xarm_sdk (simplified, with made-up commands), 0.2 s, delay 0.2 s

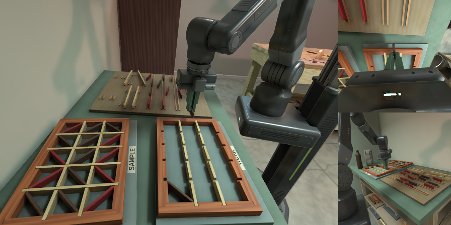R 396 278 77, 1 0 -100, -93 -36 0, 5. Camera 388 796 368, 13 -84 -53, -98 -20 8
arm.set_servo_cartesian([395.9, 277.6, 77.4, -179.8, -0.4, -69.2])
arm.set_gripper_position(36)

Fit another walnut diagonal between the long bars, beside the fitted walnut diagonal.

arm.set_servo_cartesian([371.7, 374.9, 76.9, -180.0, 0.2, -57.3])
arm.set_gripper_position(0)
